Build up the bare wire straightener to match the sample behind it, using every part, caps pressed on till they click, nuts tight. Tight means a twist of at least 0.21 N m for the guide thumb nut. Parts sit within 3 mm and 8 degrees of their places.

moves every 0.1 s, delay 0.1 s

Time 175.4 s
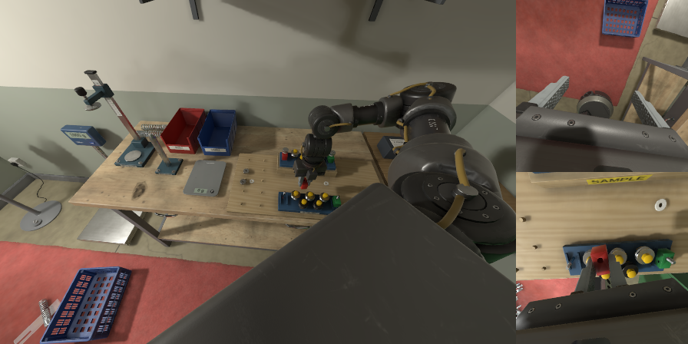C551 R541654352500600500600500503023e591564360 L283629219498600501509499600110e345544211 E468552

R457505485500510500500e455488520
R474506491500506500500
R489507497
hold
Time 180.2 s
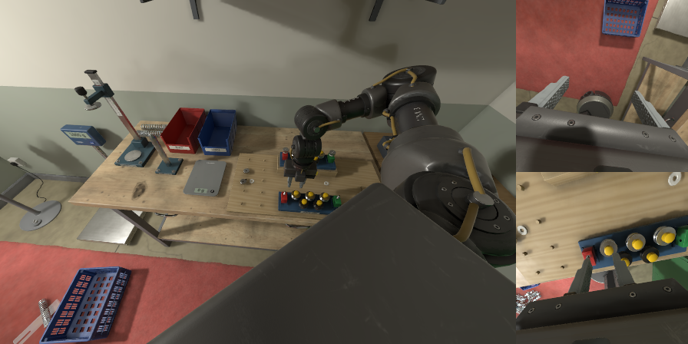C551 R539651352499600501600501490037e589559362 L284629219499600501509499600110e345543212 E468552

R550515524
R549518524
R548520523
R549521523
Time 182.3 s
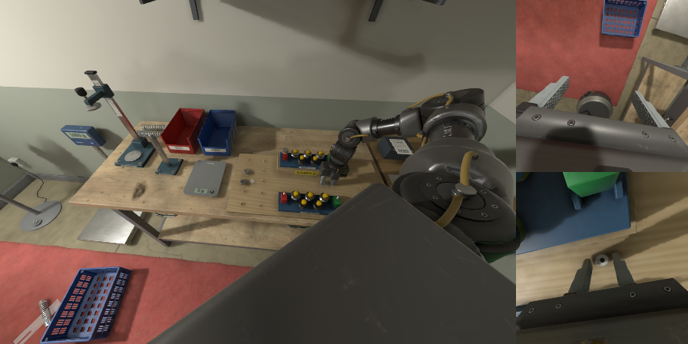C551 R582677371500600500600500490037e612566346 L283629220498600501509499600110e345544211 E468552

hold
R500502501500500500474
hold
hold
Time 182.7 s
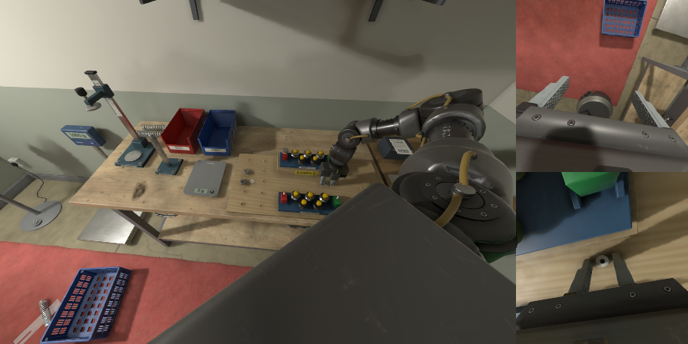C551 R582677371500600501600500490024e612566346 L283629220498600501509499600110e345544211 E468552

hold
R500502502
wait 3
R500492501
R500481500
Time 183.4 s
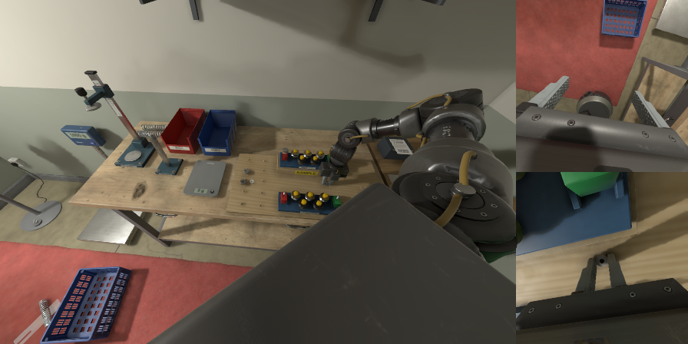C551 R582677371500600501600500490021e612566346 L283629220498600501509499600110e345544211 E468552

R500468495
R500463487499500500500
R501464475
R502470465
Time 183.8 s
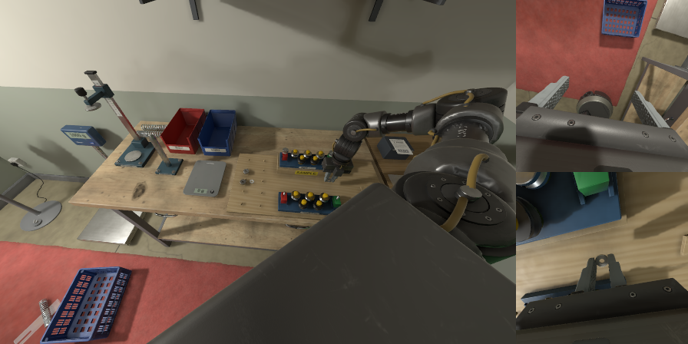C551 R582666369500600501600500490021e617562341 L283629220498600501509499600110e345544211 E468552

R502480457
R502489453
R501499458
R501505467e521500466
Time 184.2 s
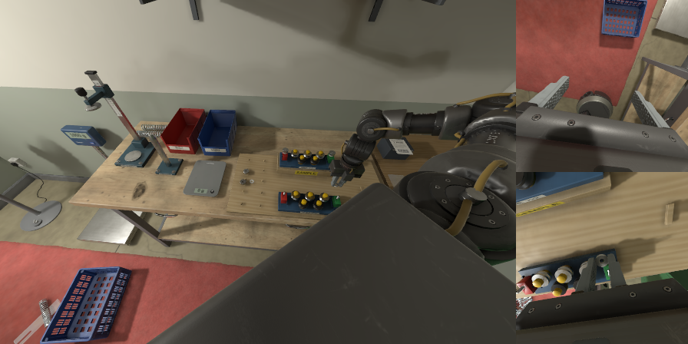C551 R582656353500600501600500490021e626560331 L283629220498600501509499600110e345544211 E468552

R500508481
R499508493
R499506500
R500504501
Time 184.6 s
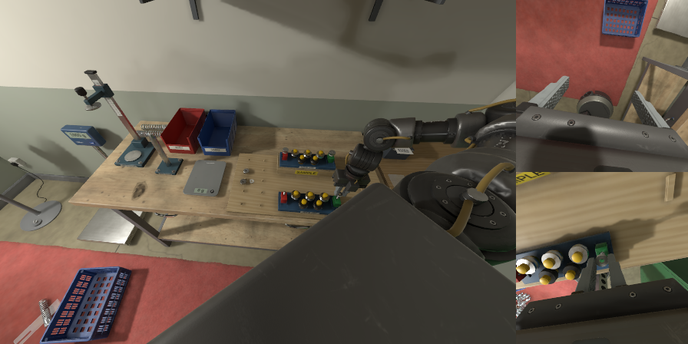C551 R583658344500600500600500490021e629560327 L283629219498600501509499600110e345544211 E468552

hold
hold
hold
R500503502
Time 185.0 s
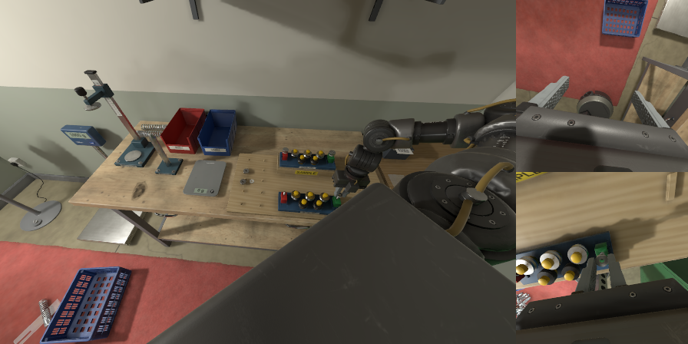C551 R583658344500600500600500490021e629560327 L283629219498600501509499600110e345544211 E468552

R500505502
R500507501
R500507501
R500508501
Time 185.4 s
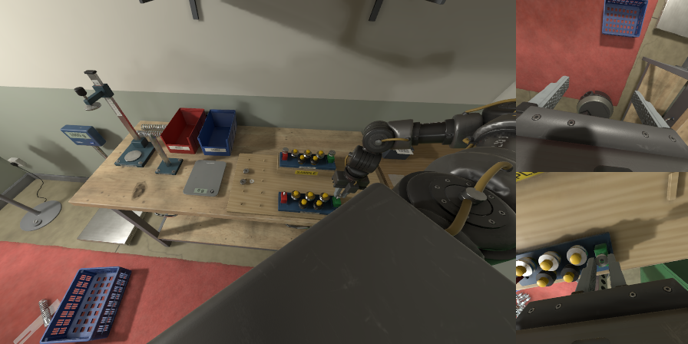C551 R583660344500600500600500490021e628560327 L283629219498600501509499600110e345544211 E468552

R500508501
R500508501
R500508501
R499508502
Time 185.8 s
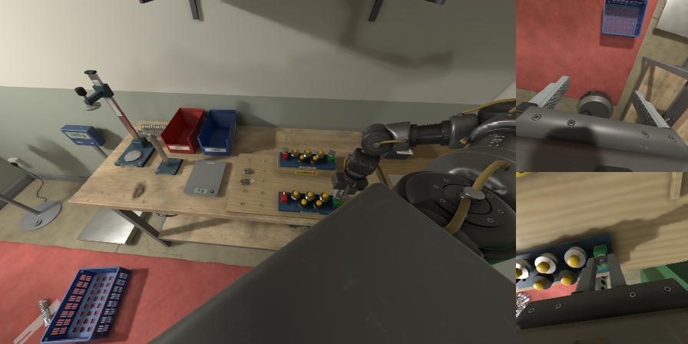C551 R583662344500600500600500490021e628561328 L283629219498600501509499600110e345544211 E468552

R499508502
R500507501
R500506501
R499504501500500500513
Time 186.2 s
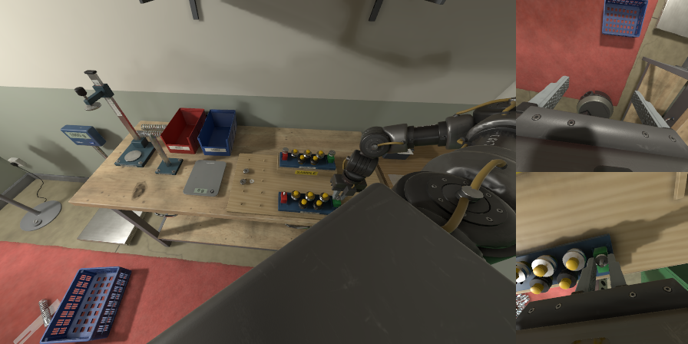C551 R583664344500600500600500490021e627561329 L283629219498600501509499600110e345544211 E468552

hold
hold
hold
hold
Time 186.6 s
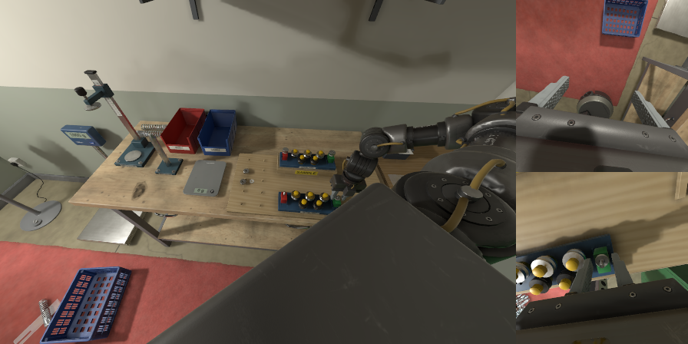C551 R583665344500600500600500490034e627561330 L283629219498600501509499600110e345544211 E468552

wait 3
R499489502
R494476503
R479470508500504500500
R462472514500509500503
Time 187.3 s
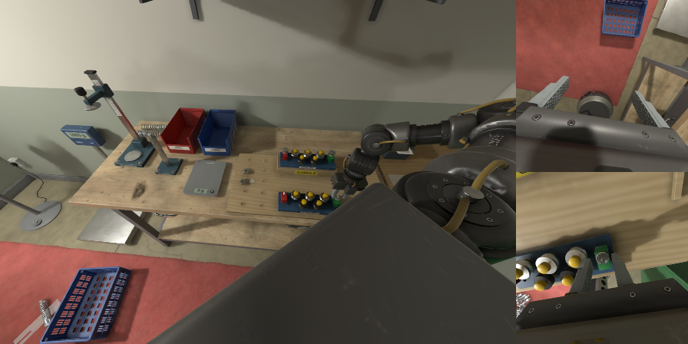C551 R582660344499600500600501490034e628560328 L283629219498600501509499600110e345544211 E468552

R448481520499513499500
R442491522499515499500e466497541
R440500522499517499500e460496542
R441504522500517500500e457495538
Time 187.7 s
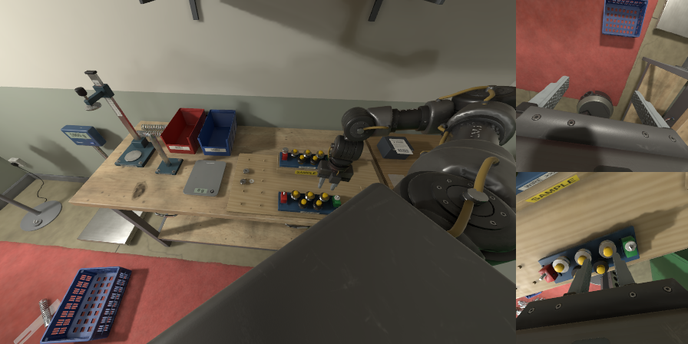C551 R565652350500600500597500476037e616560342 L283629219498600501509499600110e345544212 E468552

R442506521500517500500e456500533
R443508520500517500500e455500529
R441510521500517500500e455504525
R441511522500517500500e455504521
